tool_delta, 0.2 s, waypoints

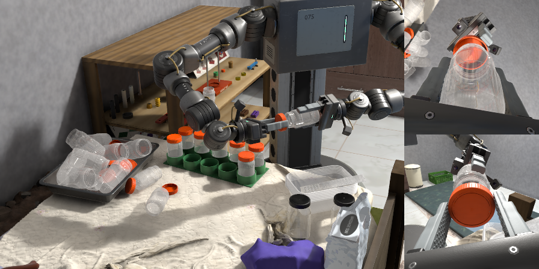R 207 657 1411, 93 0 36, 34 -25 -90, 55. L 273 655 1437, -93 0 -36, 11 -95 -29, 53. Base. Camera 923, -2 44 90, 100 5 0

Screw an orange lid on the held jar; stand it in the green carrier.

R501500510500500501490 L500501499500500501491 B500500500
